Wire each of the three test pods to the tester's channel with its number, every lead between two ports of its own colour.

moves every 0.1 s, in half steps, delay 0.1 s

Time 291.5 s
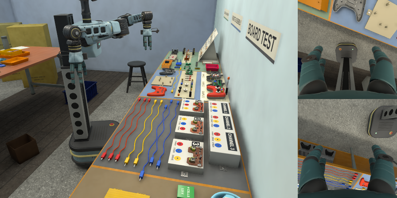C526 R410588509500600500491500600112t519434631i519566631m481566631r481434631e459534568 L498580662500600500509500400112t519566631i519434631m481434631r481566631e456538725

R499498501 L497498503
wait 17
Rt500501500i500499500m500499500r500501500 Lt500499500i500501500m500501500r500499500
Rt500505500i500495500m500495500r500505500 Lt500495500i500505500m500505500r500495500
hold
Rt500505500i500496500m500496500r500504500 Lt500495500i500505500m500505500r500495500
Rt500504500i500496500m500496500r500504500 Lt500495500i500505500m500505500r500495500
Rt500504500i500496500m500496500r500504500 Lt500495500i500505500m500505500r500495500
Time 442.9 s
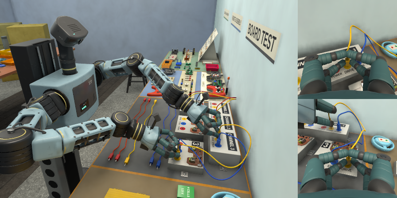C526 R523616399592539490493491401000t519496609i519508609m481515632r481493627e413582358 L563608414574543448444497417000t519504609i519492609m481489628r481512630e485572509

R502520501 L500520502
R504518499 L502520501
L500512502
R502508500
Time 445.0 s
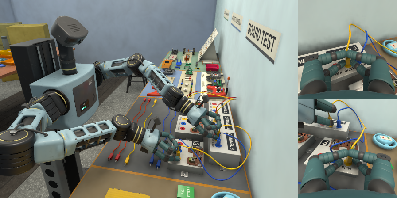C526 R523619399592539490493491401000t519496609i519508609m481519632r481481628e414583358 L563611414574543448444497417000t519504609i519492609m481490627r481513630e486573509

Rr500501503
hold
hold
Lm500493499r500505500
Lm500494498r500508500
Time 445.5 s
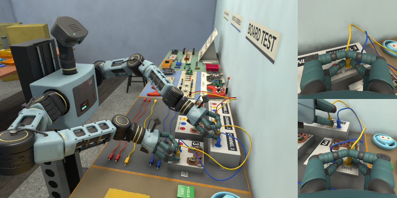C526 R523619399592539490493491401000t519496609i519508609m481519631r481482631e413583358 L563611414574543448444497417000t519504609i519492609m481490627r481513630e486573509

Lm500494498r500508499
Lm500494500r500505500
Lm500499503r500499501
Lm500503502r500496501
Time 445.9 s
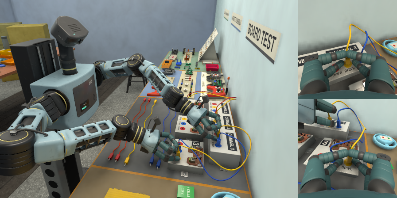C526 R523619399592539490493491401000t519496609i519508609m481519631r481482631e413583358 L563611414574543448444497417000t519504609i519492609m481483626r481520630e486573509

Lm500505502
Lm500502502r500497501
Lm500500503
Lm500498502
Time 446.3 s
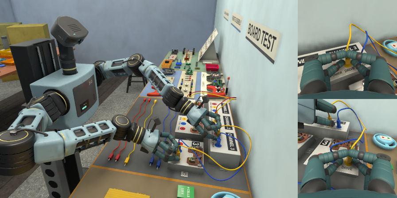C526 R523619399592539490493491401000t519496609i519508609m481519631r481482631e413583358 L563611414574543448444497417000t519504609i519492609m481486629r481517631e486573509

Lr500499500
hold
Lm500500501
hold
R500494500 L499494502
R500488500504500501500 L500488502
R502478500508500500500 L500480500
R503470497510500500500 L500472500
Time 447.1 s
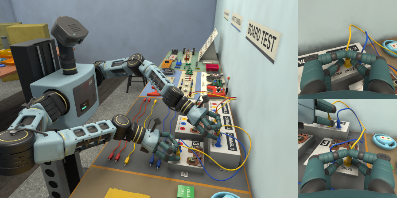C526 R523618399591539491493492401000t519496609i519508609m481519631r481482631e413583358 L563610414574543449444497417000t519504609i519492609m481485631r481516631e486573509

R503466497510500500500 L498468499
R501470498511500502500 L498470500
R500478500 L498478500
hold
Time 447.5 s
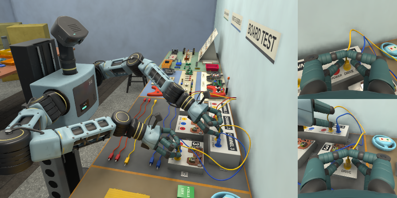C526 R524613398591540493493499400000t519496609i519508609m481518631r481482631e411582358 L563606414574543448444497417000t519504609i519492609m481485631r481516631e485571508

R500494502502500500500
L499498502
hold
hold
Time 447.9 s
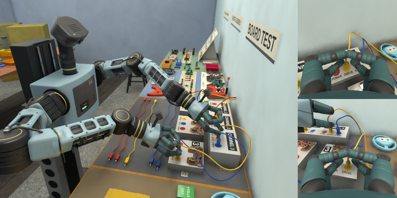C526 R524612398591540494493500400000t519496609i519508609m481518631r481482631e411582358 L564605413574543448444497417000t519504609i519492609m481485631r481516631e485571508

Lm500507500r500492500
Lm500511498r500489498
hold
hold
Lm500509496r500491497
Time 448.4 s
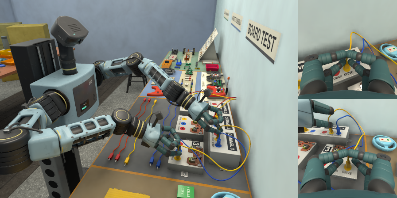C526 R524612398591540494493500400000t519496609i519508609m481518631r481482631e411582358 L564605413574543448444497417000t519504609i519492609m481491631r481509631e485571508

Lm500512494r500487494
Lm500514493r500485493
Lm500515493
Lr500485493
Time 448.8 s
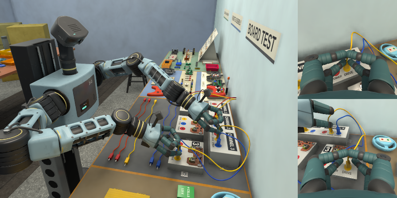C526 R524612398591540494493500400000t519496609i519508609m481518631r481482631e411582358 L564605413574543448444497417000t519504609i519492609m481491631r481508631e485571508

Lm500515493
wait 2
Rm500489499r500510499
hold
Rm500489498r500511498
Rm500492498r500508498
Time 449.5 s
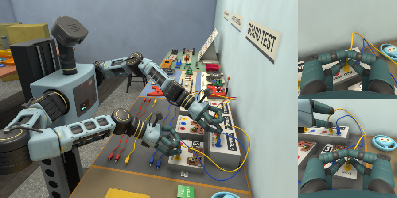C526 R524612398591540494493500400000t519496609i519508609m481511631r481489631e411582358 L564605413574543448444497417000t519504609i519492609m481492631r481508631e485571508

Rm500491497r500508498
Rm500487495r500512496
Rm500486494
Rm500485493r500514494
Rr500515493
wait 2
R499504502 L499504502
R499512502 L499512502
R500518502 L499518502
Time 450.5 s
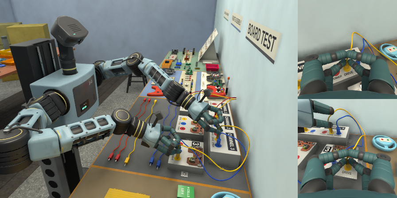C526 R524612398591540494493500400000t519496609i519508609m481509631r481492631e411582358 L564605413574543448444497417000t519504609i519492609m481492631r481508631e485571508

R502526501 L500526500
R504526501e509500502 L504528499
R504524501m500494498r500505498 L506524499
R506524501m500491496r500508496 L506522499m500507497r500494497
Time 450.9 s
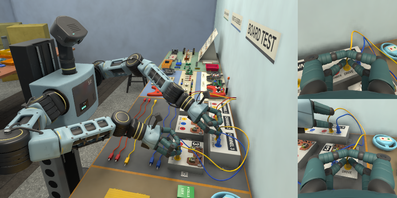C526 R524614398592540493493500400000t519496609i519508609m481509631r481492631e412582358 L563606413574543448444497417000t519504609i519492609m481492631r481508631e485573508

Rm500487494r500511495 Lm500510495r500490495
R508522500m500485493r500513493 Lm500513494r500487494
R506518501r500515493 L503518497m500515493r500485493
R502512501m500485493 L502510500
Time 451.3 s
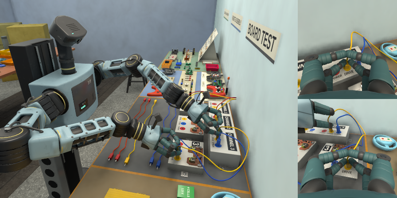C526 R524614399592539493493500400000t519496609i519508609m481510631r481493630e412582358 L564607414574542448444497417000t519504609i519492609m481492630r481509630e485574507

R498504500 L498502500
R498502500
hold
R499504502 L497502503
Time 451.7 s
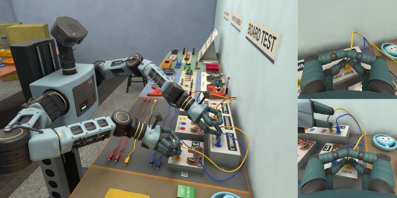C526 R524614398591540494493500400000t519496609i519508609m481510631r481493630e412582358 L564607414574543448444497417000t519504609i519492609m481492630r481509630e485573508

hold
Rm500493498r500504499
Rm500489496r500506498
Rm500487495r500509496 Lm500493499r500507499
Rm500486493r500512494
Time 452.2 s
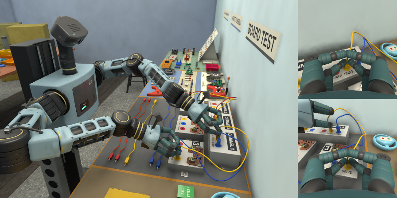C526 R524614398591540494493500400000t519496609i519508609m481510631r481492630e412582358 L563606414574543448444497417000t519504609i519492609m481492630r481509630e485572508

Rm500485493r500515493
Lm500494499r500508500
Lm500494500r500503501
Lm500497501r500501501
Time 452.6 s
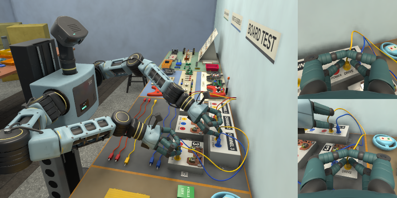C526 R524614398591540494493500400000t519496609i519508609m481509631r481492630e412582358 L563607414574543448444497417000t519504609i519492609m481485629r481517630e485572508

Lm500499502r500499501
Lm500501502
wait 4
L500500500
hold
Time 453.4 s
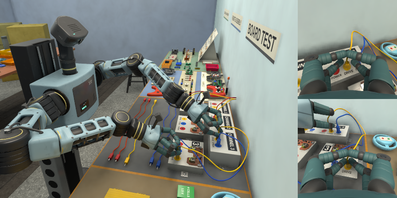C526 R524614398591540494493500400000t519496609i519508609m481509631r481492630e412582358 L563607414574543448444497417000t519504609i519492609m481483631r481517631e485572508

hold
hold
hold
Rm500507499r500493499
hold
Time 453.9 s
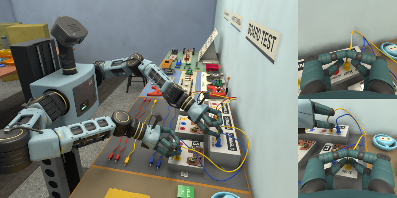C526 R524614398591540494493500400000t519496609i519508609m481510631r481492630e412582358 L563607413574543448444497417000t519504609i519492609m481483631r481517631e485573508

hold
Rm500507499r500493499
Rm500504500r500494500
Rm500501501r500497501
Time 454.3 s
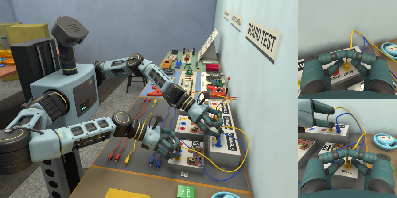C526 R524615398591541494493500400000t519496609i519508609m481518630r481483629e412582358 L564607413574543448444497417000t519504609i519492609m481483631r481517631e485572508

Rr500500502
Rm500498501
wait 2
R488490503 L490492509
R476482504 L479484517
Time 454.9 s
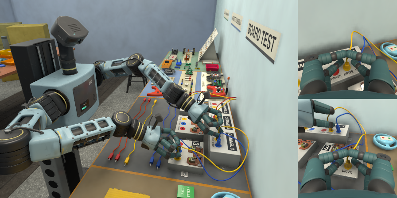C526 R524615398591540494493500400000t519496609i519508609m481517631r481483631e412582358 L564607413574543448444497417000t519504609i519492609m481483631r481517631e485572508

R464472505497498503500 L470474528502500501500
R458464506494494508500 L465470533504502501500
R461462507491490513500 L464470538507506502500
R466460506487486515500 L467472543512508505500
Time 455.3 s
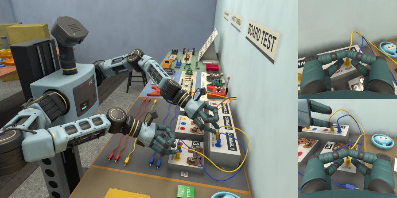C526 R518610399590543494495498400000t519496609i519508609m481517631r481483631e406582357 L559603417574544449444498418000t519504609i519492609m481483631r481517631e486565515

R470458505484484520500 L466470554518512508500
R469452508481480523500 L463466567525516508500e493452565
R467448508480478527500 L459462576529520509500
R465446510478474530500 L456460581531520511500
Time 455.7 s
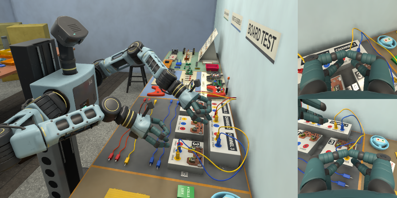C526 R512603400585553499505488401000t519496609i519508609m481517631r481483631e403580357 L553598427568552449438505422000t519504609i519492609m481483631r481517631e485557526

R465448510477474532500e506464507 L456460581532522513500
R465452510475472533500e511458510 L455464579532522513500
R464460511475472533500 L457468576532522513500
R462468511475474533500 L457472576531520511500
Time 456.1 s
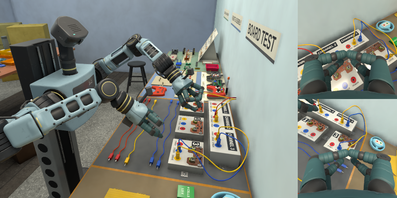C526 R506595401574567503524478406000t519496609i519508609m481517631r481483631e404574359 L545592440558565452428514432000t519504609i519492609m481483631r481517631e483552539

R460476512476474530500 L456480581532520513500
R460484512476476530500 L453486585534522512500
R459490510478476528500 L451498594536524514500
R459498510478478528500 L448508599538524513500
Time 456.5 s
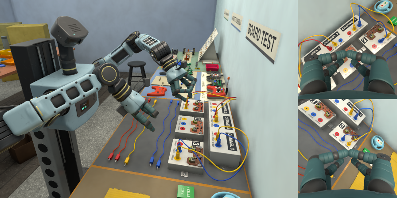C526 R499591402560580502543471414000t519496609i519508609m481517631r481483631e406569360 L538589454549577459420521445000t519504609i519492609m481483631r481517631e482551549

R459504508480478527500 L444516602538526513500
R457510508480478527500 L442520602539526515500
R455514509480478527500 L443524604541526515500e484500551
R453520509480478527500 L443526604541524515500e481500548
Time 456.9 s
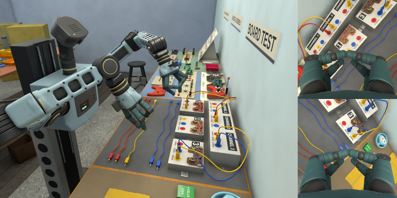C526 R492593404546589499558469425000t519496609i519508609m481517631r481483631e408567361 L528592471537588471411525462000t519504609i519492609m481483631r481517631e479551560

R453522509480478527500 L441528605541524515500e480502546
R452526507480478527500 L441528603541526515500e482506545
R452526507479478526500 L441528605541526515500e482508545
R452526507479480526500 L441528605541526515500e482510544
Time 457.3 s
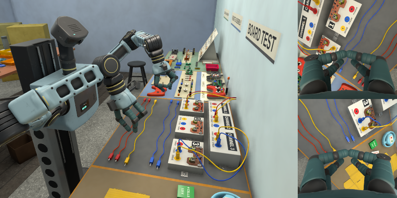C526 R484597405532594494572471437000t519496609i519508609m481517631r481483631e409565362 L518597489528595487405525482000t519504609i519492609m481483631r481517631e475552569

R452526507479480526500 L441528605541524515500e480512544
R455526509481480525500 L439528605541524515500e480514544
R458526506481480525500 L441532605541524515500e480518544
R460528506481480525500 L442534602541524515500e481520542
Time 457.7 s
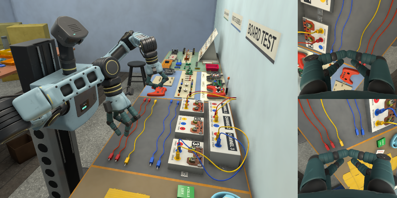C526 R476602406519597485583476450000t519496609i519508609m481517631r481483631e410564363 L508602507520598506402520501000t519504609i519492609m481483631r481517631e471554577

R458534506479480526500 L448536591536522514500e484520535
R456540506478478528500 L455538579532520513500
R458546506478476530500e524484513 L461542567530518511500
R463552507478476530500 L465548560528516512500
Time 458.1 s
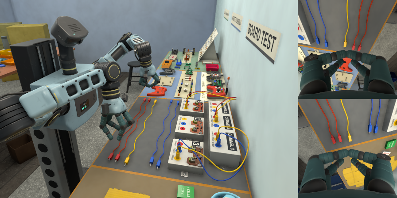C526 R469607406509597476591483462000t519496609i519508609m481517631r481483631e413563364 L501607521516596522402512516000t519504609i519492609m481483631r481517631e469557582

R466550506478476528500 L468548553525516510500
R472546505481480525500 L472546546523514509500
R480536503486484520500 L478536536518510506500
R486526501491490513500 L483526525514506505500
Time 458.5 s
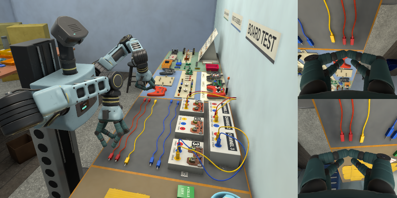C526 R463616407496593463597496478000t519496609i519508609m481517631r481483631e419561367 L495616532513593536404503527000t519504609i519492609m481483631r481517631e468562586

R490514500496494507500 L491512514507504502500
R494506501
hold
L498500500
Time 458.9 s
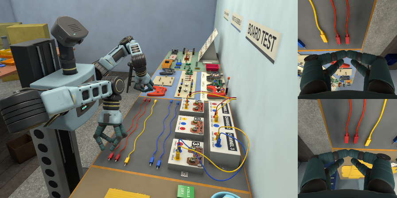C526 R461619407493591460598500482000t519496609i519508609m481517631r481483631e421561367 L493619535512591539404500530000t519504609i519492609m481483631r481517631e468563587

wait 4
R498500499 L498498499
hold
hold
L498500499
hold
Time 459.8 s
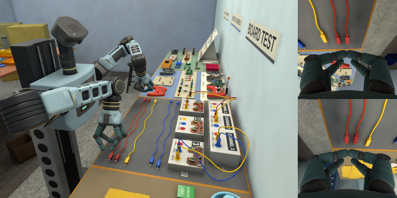C526 R461619407493592460598500482000t519496609i519508609m481517631r481483631e421561367 L493619534512591539404500530000t519504609i519492609m481483631r481517631e468563587

hold
R501504506500504500500 L497504495500496500500
R501512512498508500500 L495510489500492500500
R503520522500516500500 L493520479500486500500
R505528530500520500500 L491528471500484500500
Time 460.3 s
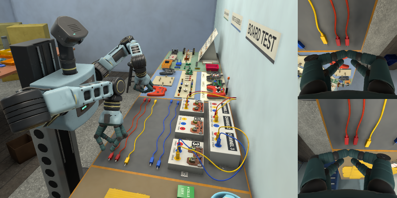C526 R462621409491591460597500477000t519496609i519508609m481517631r481483631e423560369 L493620533511591540403500526000t519504609i519492609m481483631r481517631e470562585

R506530532500522500500 L491532469500482500500e526484461
R505530530500522500500 L491532471500484500500
R504528524501516498500 L492528477500486500500
R500526516501512498500 L494526485498490500500
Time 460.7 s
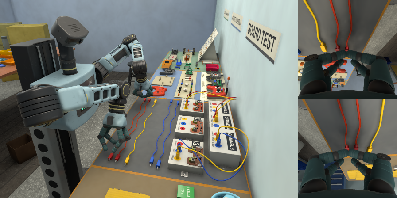C526 R463626414486591461594500465000t519496609i519508609m481517631r481483631e430560372 L492626528507591541401500516000t519504609i519492609m481483631r481517631e474560578

R498524511 L496524491
R497522505500504500500e510500506 L495524497
R495520503 L494520499
R492516502 L490516502
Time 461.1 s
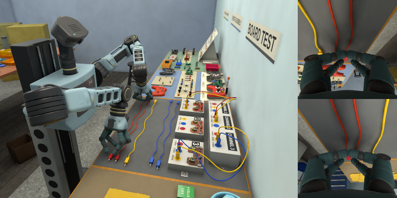C526 R463630415485591462593500462000t519496609i519508609m481517631r481483631e432560373 L491630527505591541401500514000t519504609i519492609m481483631r481517631e476561577

R488510503 L488508503
R484504504 L484504504
R484500504 L484500504
R484500504 L484500504
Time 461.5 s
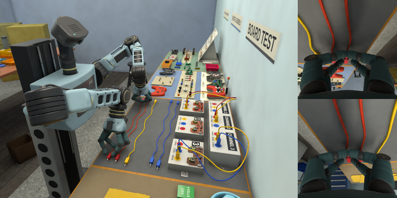C526 R461631415485591462593500462000t519496609i519508609m481517631r481483631e432560373 L489631527506591541401500514000t519504609i519492609m481483631r481517631e476561578

R492504502 L492504502
R498508500 L498508500
hold
hold
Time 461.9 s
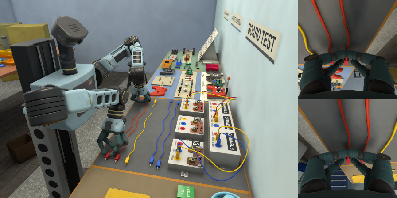C526 R460632416485591462593500462000t519496609i519508609m481517631r481483631e432561373 L488632527505591541401500514000t519504609i519492609m481484631r481517631e476562578

R500500500
Lm500499500
Lm500498500
Rr500499501
L500500500m500499500r500486495
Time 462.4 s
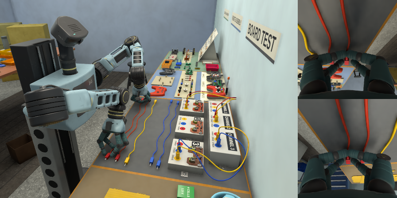C526 R460632416485591462593500462000t519496609i519508609m481517631r481483631e432561373 L488632527506591541401500514000t519504609i519492609m481483631r481517631e476562578

Lm500508500r500485494
Lm500515494
hold
hold
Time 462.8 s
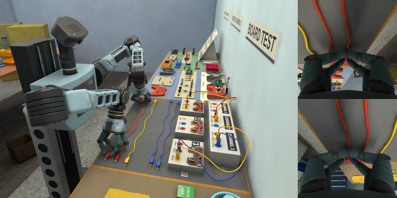C526 R460632416485591462593500462000t519496609i519508609m481517631r481483631e432561373 L488632527506591541401500514000t519504609i519492609m481486630r481509628e476562578

Rr500499500 Lm500512495
Lm500511495r500491496
Rr500499499 Lm500510496
hold
Rr500500499 Lr500490496
Rr500501500
Rm500500501r500501501
hold
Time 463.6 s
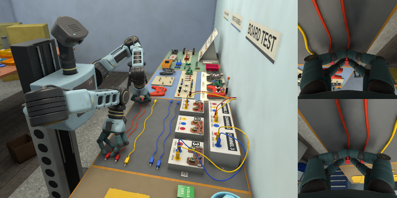C526 R460632416485591462593500462000t519496609i519508609m481517631r481483631e432561373 L488633527505591541401500514000t519504609i519492609m481487630r481510628e476562578

hold
Rm500496500r500515494
Rm500486495
Rm500485494r500515494
Rr500514493
